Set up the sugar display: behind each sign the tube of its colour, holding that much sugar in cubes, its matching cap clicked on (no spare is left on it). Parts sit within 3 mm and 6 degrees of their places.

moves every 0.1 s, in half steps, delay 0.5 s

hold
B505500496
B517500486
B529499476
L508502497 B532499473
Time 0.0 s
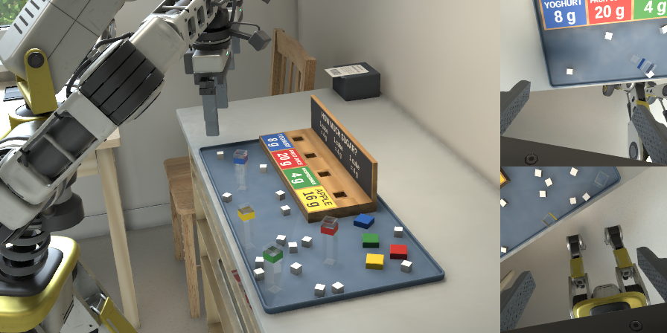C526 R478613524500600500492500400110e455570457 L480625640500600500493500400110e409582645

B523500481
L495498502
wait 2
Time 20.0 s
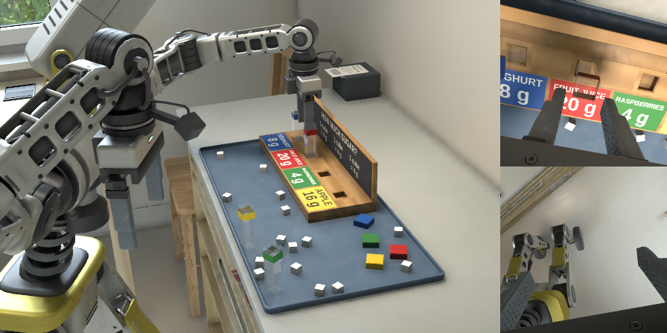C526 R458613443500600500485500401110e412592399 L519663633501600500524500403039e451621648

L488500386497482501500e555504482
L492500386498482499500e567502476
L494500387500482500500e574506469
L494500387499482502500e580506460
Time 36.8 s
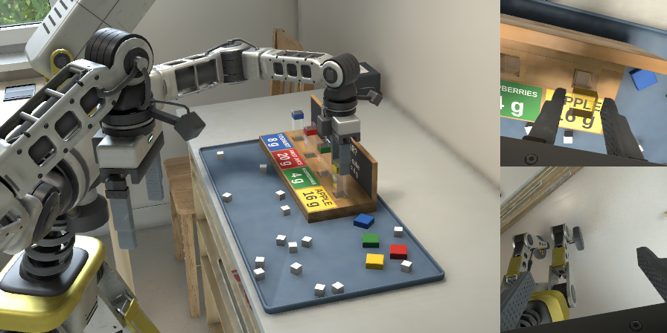C526 R458613443500600500485500401110e412592399 L536669583500600500524500403039e480622628

L449512552500510500500
L441536562501512503500
L437550567501514503500
L436556568500514500500
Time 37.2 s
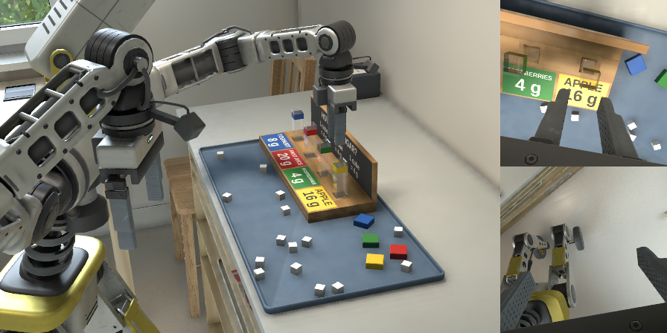C526 R458613443500600500485500401110e412592399 L533651586501600500524500403032e480616629

L437558567500514500500
L437560567500516500500
L437562567500516500500
L438562565499512502500
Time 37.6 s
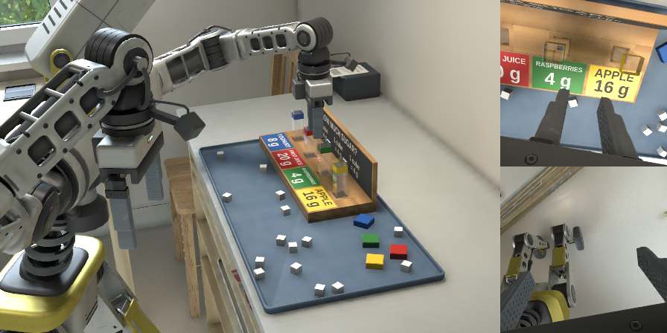C526 R458613443500600500485500401110e412592399 L522655597500600500517500401032e469617639

L441562562499510502500
L451562555500506500500
L460558544
L476548527
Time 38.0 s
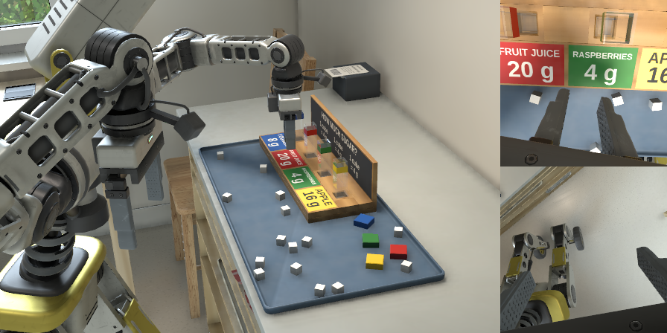C526 R458613443500600500485500401110e412592399 L510666610501600500507500400032e449620649

L489536511
L497520503
hold
hold
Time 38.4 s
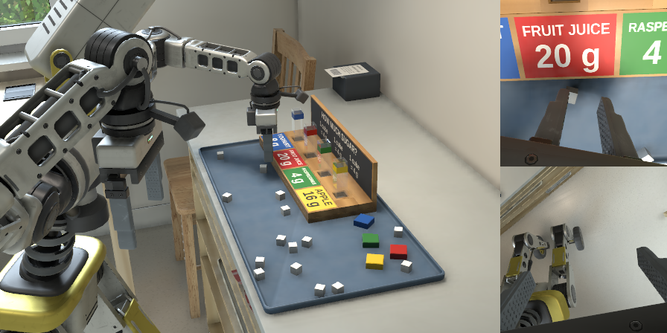C526 R458613443500600500485500401110e412592399 L497681624500600499499499400032e432618652

hold
L503500499500500500481
hold
L500500500
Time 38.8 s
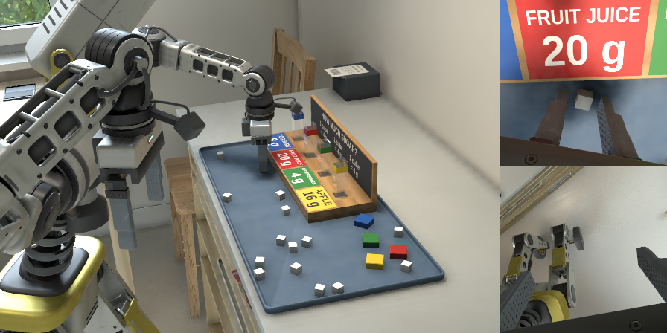C526 R458613443500600500485500401110e412592399 L494688627500600500499500400032e428617653

hold
hold
L500500500500500500496
hold
hold
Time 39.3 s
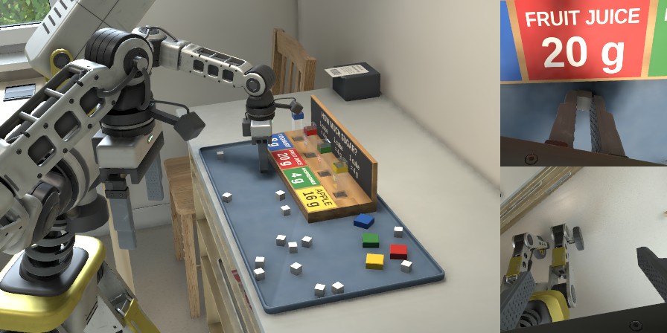C526 R458613443500600500485500401110e412592399 L494688627500600500499500400016e429618653

L503478503e497508503
L509456510
L521436528500498500500
L532424546500494500500
L542418559500486500500
L545418563502480501500
L542426559502480501500
L537438551500482500500
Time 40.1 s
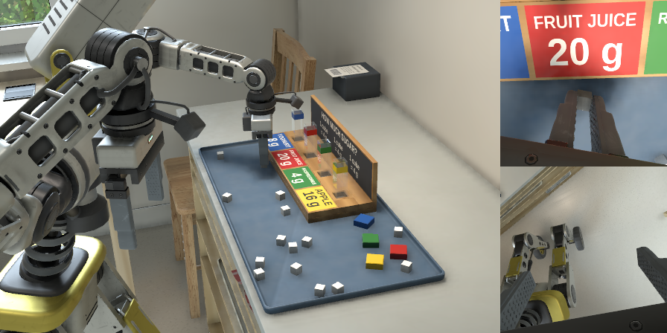C526 R458613443500600500485500401110e412592399 L495683628500600500499500400015e428618653

L529460539500488500500
L522480531502492501500
L526498537503492499500
L532506546501490498500
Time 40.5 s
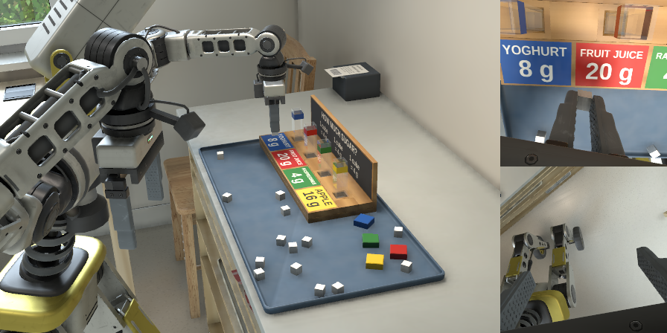C526 R458613443500600500485500401110e412592399 L503666640500600500509500400015e433619652

L532510546500492500500
L527508538500496500500
L517504522
hold
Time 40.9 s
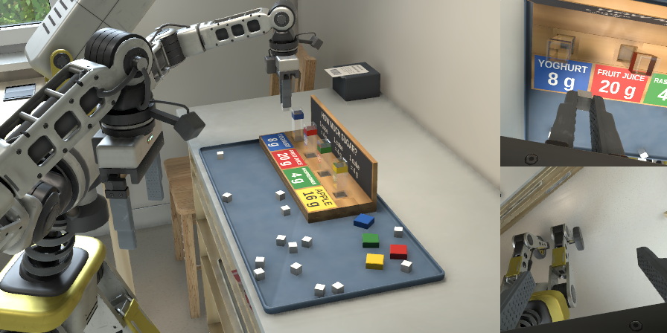C526 R458613443500600500485500401110e412592399 L510656649500600500518500402015e440619651

hold
hold
L499506502
L499510502
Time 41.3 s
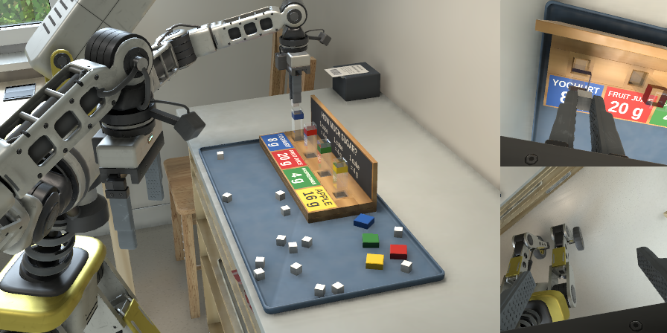C526 R458613443500600500485500401110e412592399 L516658658500600499524499403015e447619650

L500516500
L500518500
L500520500
L500518500500498500510
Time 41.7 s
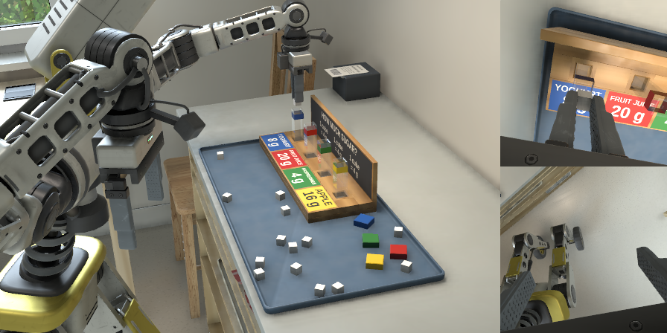C526 R458613443500600500485500401110e412592399 L517658659500600500524500403015e447619649

L500512500
hold
hold
hold
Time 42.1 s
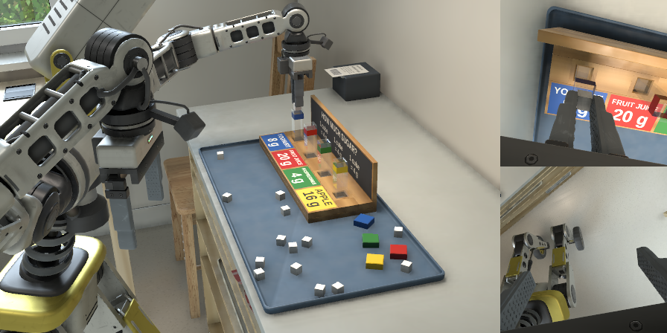C526 R458613443500600500485500401110e412592399 L517661659500600500524500403015e447619650

hold
L498490499
L492480499500500500507
L470482494
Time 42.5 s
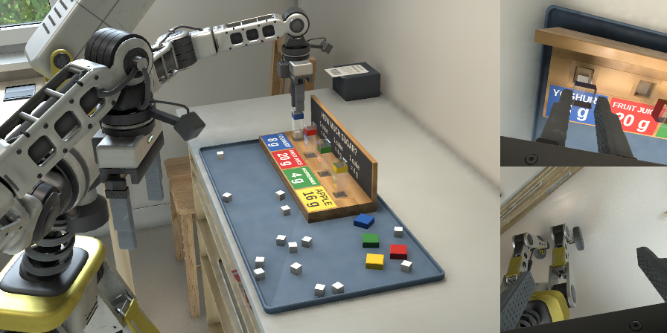C526 R458613443500600500485500401110e412592399 L517664659500600500525500403025e446620650

L448488489500502500500
L426494484500506500500
L411500480500510500500e408494513
L403512478500514500500e399500507
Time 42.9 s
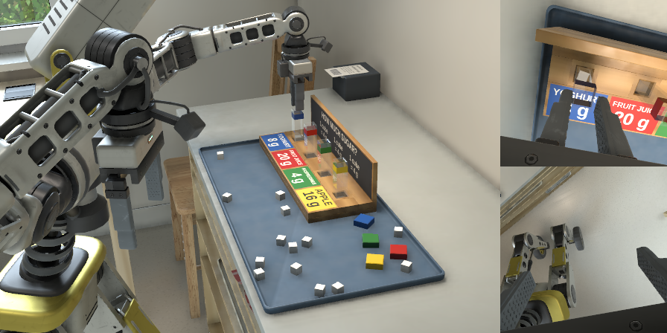C526 R458613443500600500485500401110e412592399 L517662659500600500525500403028e446620650

L403524478499514502500
L408540481497514501500
L414554483497514501500
L422564484500514500500e418500483
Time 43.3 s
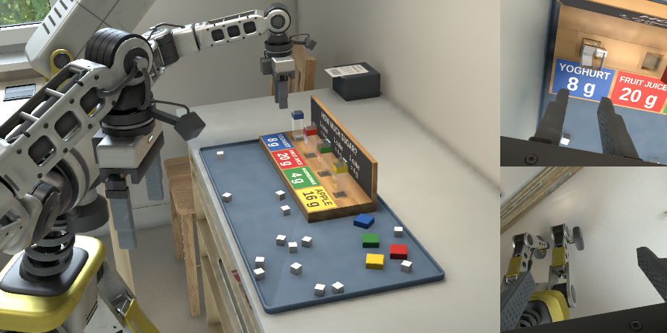C526 R458613443500600500485500401110e412592399 L504660656500600500522500402032e436618652

L428568485500512500500e428504480
L441568486499508502500
L452564490
L472554495
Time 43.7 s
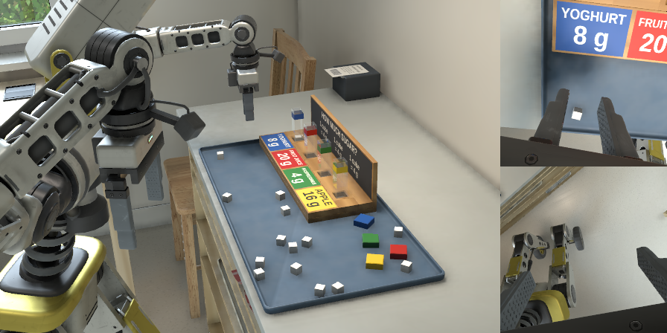C526 R458613443500600500485500401110e412592399 L484667652501600500512500401032e414618652

L488538497
L498520499
hold
hold
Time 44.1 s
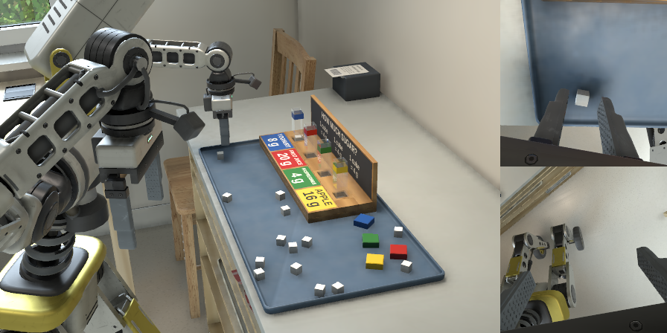C526 R458613443500600500485500401110e412592399 L470681649500600500504500400032e399618648

hold
L500500500500500500480
hold
hold
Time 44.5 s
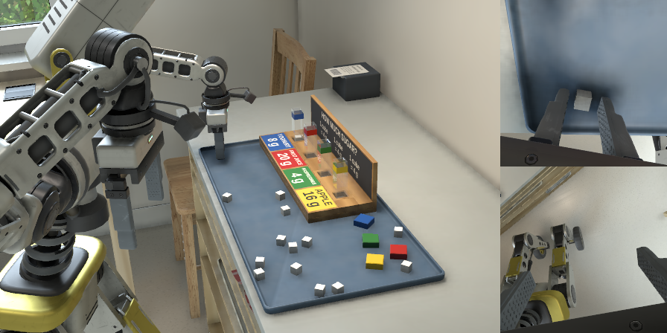C526 R458613443500600500485500401110e412592399 L467688648500600500504500400032e397617647

hold
L500500500500500500496
hold
hold
L504484502
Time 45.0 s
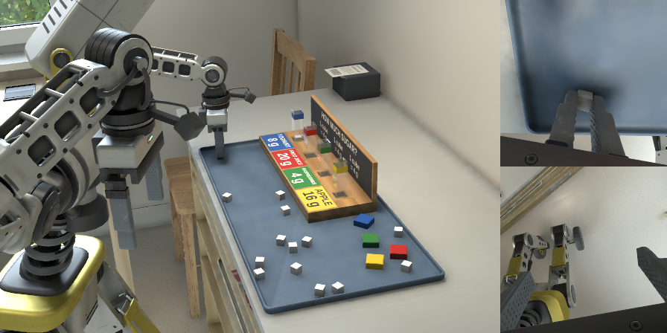C526 R458613443500600500485500401110e412592399 L467688648500600500504500400015e397617647

L512464503
L532446507e520506509
L554436512500498500500
L570434514500494500500
L576434515500490500500
L580436517500488500500
L582438517500486500500
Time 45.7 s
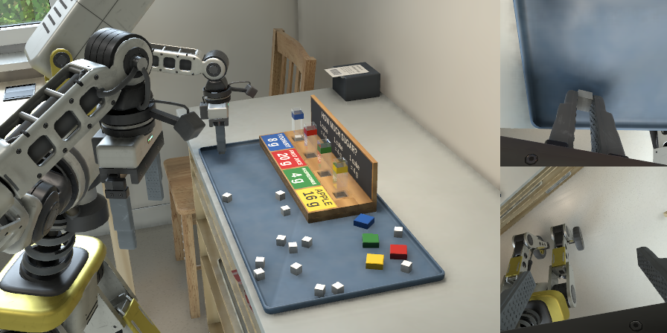C526 R458613443500600500485500401110e412592399 L469683649500600500504500400015e397617647

L578446516501486498500
L570454514501488498500
L557470513501492498500
L550488510500494500500
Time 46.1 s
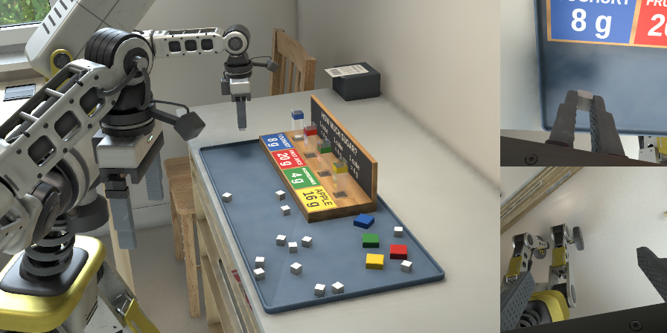C526 R458613443500600500485500401110e412592399 L484668652500600500509500400015e410618651

L557502513502492501500
L565508515502492501500
L560510512
L544508510501498498500
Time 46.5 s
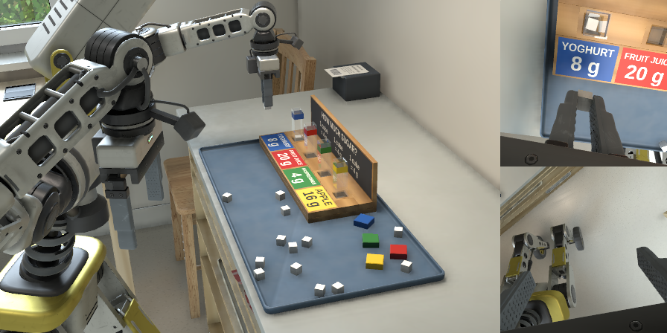C526 R458613443500600500485500401110e412592399 L500657655500600499519499402015e428618653

L522504505
hold
hold
L499504502
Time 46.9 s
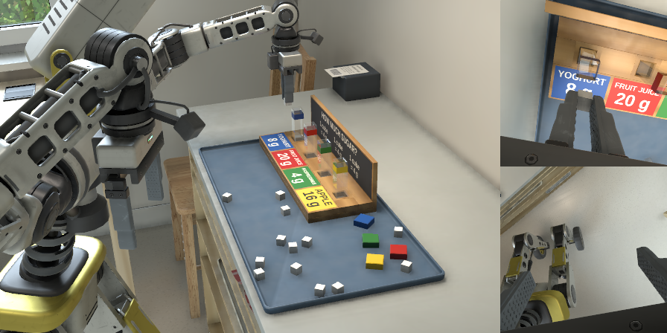C526 R458613443500600500485500401110e412592399 L511657658500600500523500403015e441619651

L501510503
L501520503
L500528500500500500510
L500520500
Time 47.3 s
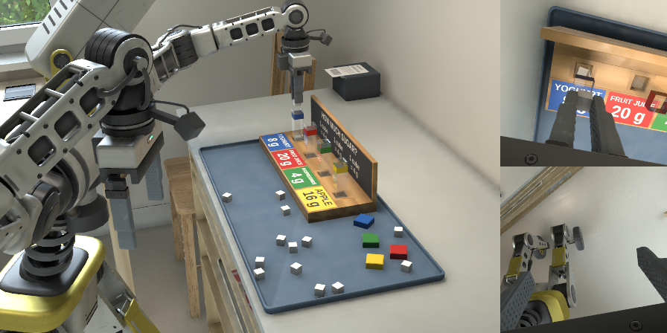C526 R458613443500600500485500401110e412592399 L517658659500600500524500403015e447619650

hold
hold
hold
hold
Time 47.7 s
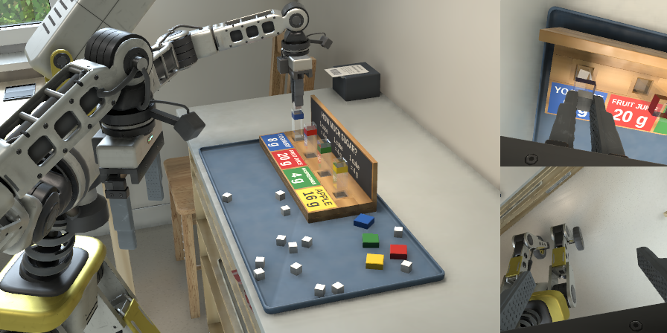C526 R458613443500600500485500401110e412592399 L517661659500600500524500403015e447619650

L500488496
L499478487500500500522
L500480463
L502490438500498500500
L507496416500492500500
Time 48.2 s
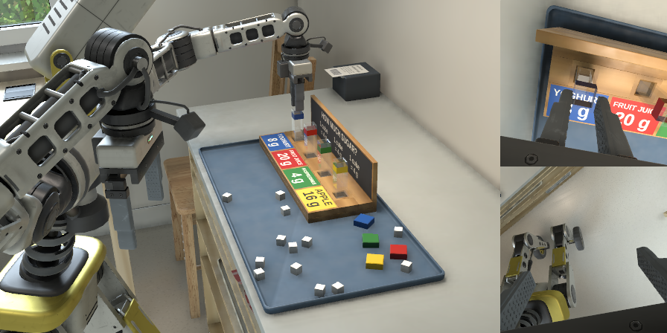C526 R458613443500600500485500401110e412592399 L517663659500600500524500403025e446620650

L512498401500486500500
L517500394499480502500
Re500500500 L521502394499476502500e540496487
L523500395500474500500
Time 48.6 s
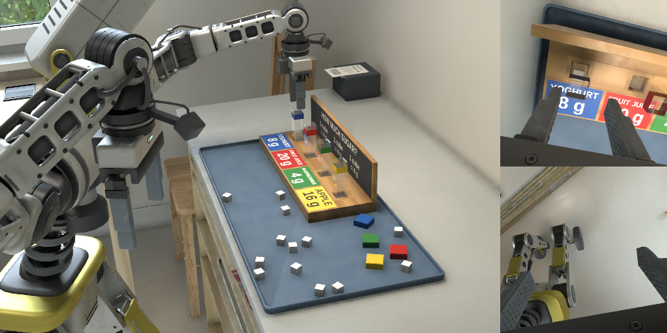C526 R458613443500600500485500401110e412592399 L517660655501600500524500403047e446619650

L525498395500474500500
L525500395498472499500
L527502396498472499500
L527500396500474500500
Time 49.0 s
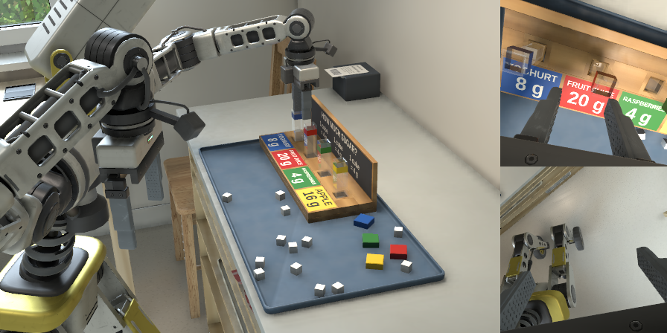C526 R458613443500600500485500401110e412592399 L519659635500600500533500406047e450620648

L527500396500474500500
L529500395498472499500
L529502397498472499500
L532506399500474500500e562496437
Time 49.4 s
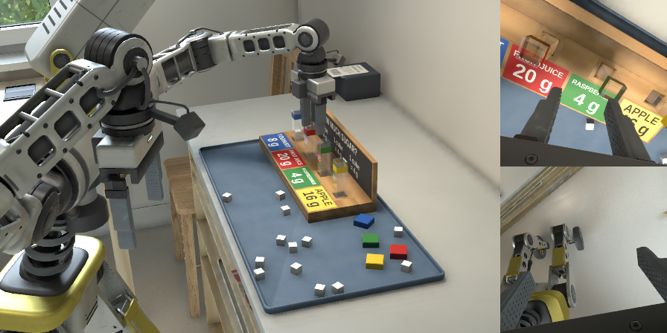C526 R458613443500600500485500401110e412592399 L524659612500600500551500414047e461620643

L537512403500476500500e557496433
L544522417500480500500
L548536433500486500500
L541562454498490499500
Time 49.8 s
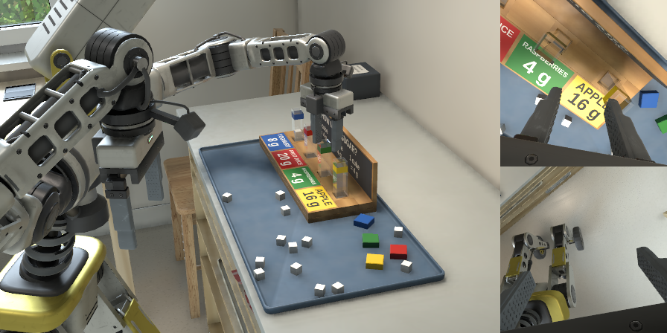C526 R458613443500600500485500401110e412592399 L530659590500600500567500426047e475620634

L533584473
L521594487
L509592493501500498500
L503574497
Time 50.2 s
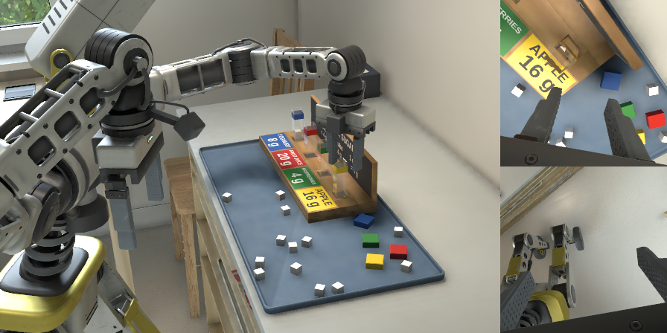C526 R458613443500600500485500401110e412592399 L538662569500600500579501439047e488620619

L502550501e498514499
L499524502
hold
hold
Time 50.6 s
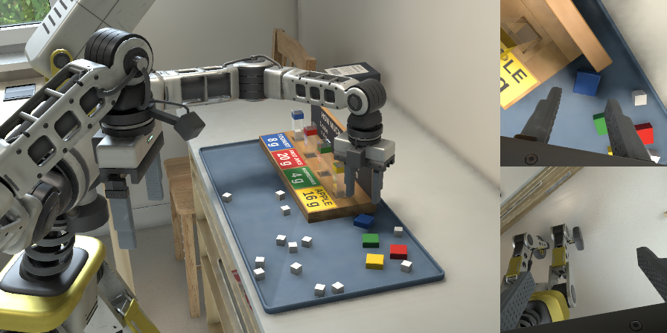C526 R458613443500600500485500401110e412592399 L546678562500600500582500443047e492627610

hold
L500500500500500500471
hold
hold
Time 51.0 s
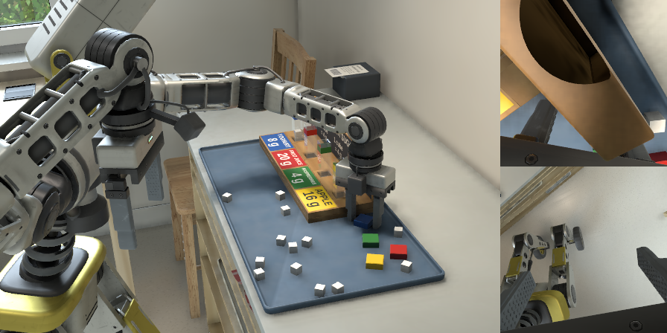C526 R458613443500600500485500401110e412592399 L546690562500600500582500443047e492631609

hold
hold
hold
L500480500
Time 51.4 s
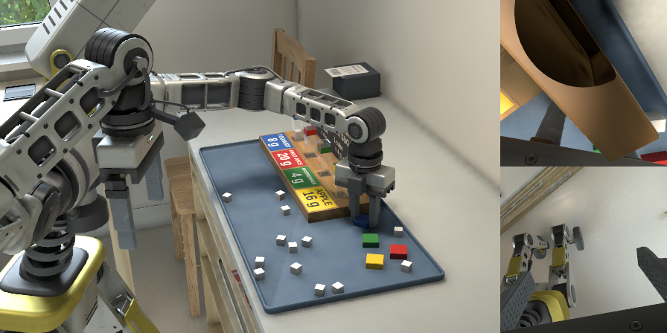C526 R458613443500600500485500401110e412592399 L546690562500600500582500443031e492631610

L500454500
L497426503
L492408508
L481402514500502500500
L470408524499504502500
L459432546499510502500
L452456567500514500500e461480566
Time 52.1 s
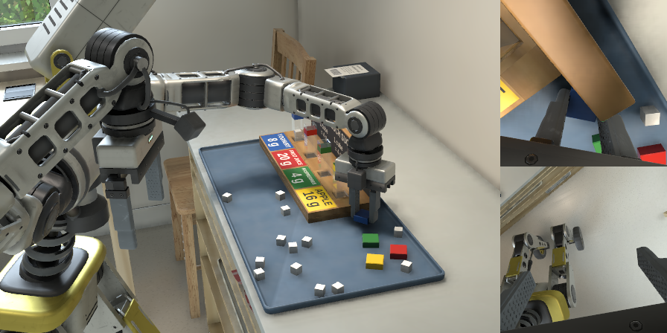C526 R458613443500600500485500401110e412592399 L546687562501600500582500443031e492630610

L454476587500520500500e447486573
L460486600501524503500
L466494605501526503500
L472498607500528500500
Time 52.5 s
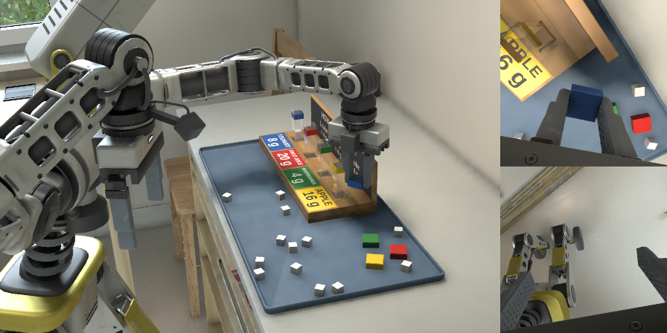C526 R458613443500600500485500401110e412592399 L542665565501600500581499442031e490622614

L472500607500528500500
L472500607500526500500
L474500608500526500500
L474500608502526501500
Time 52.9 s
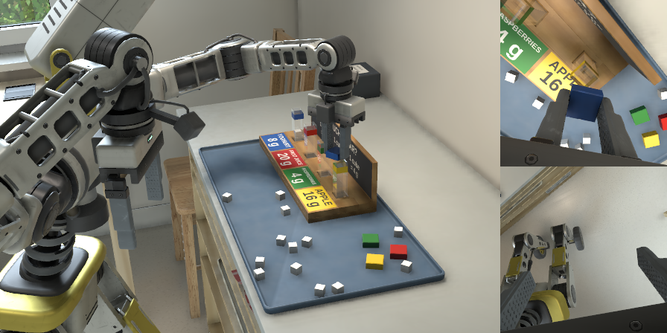C526 R458613443500600500485500401110e412592399 L532659583501600500572500431031e480619629

L474500608502526501500
L474500606500528500500
L476502607500528500500
L480504609502524501500
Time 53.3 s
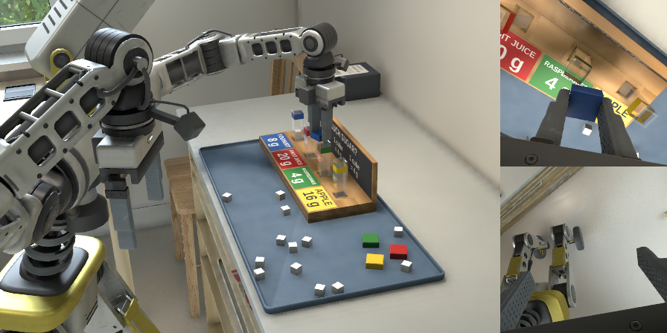C526 R458613443500600500485500401110e412592399 L526658606501600500557499418031e465620641

L485506607502518501500
L489508597500514500500
L494508576
L498506551503504499500
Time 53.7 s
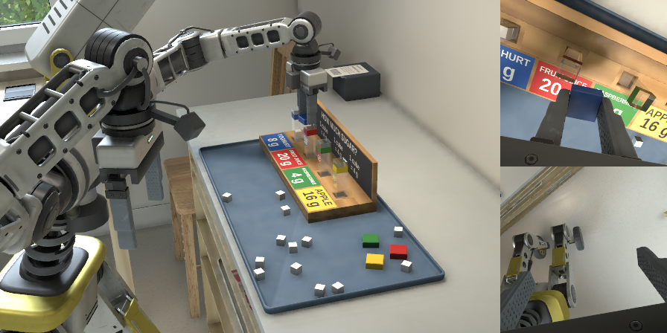C526 R458613443500600500485500401110e412592399 L520658629500600499539499408031e452620648

L500504526
hold
hold
hold
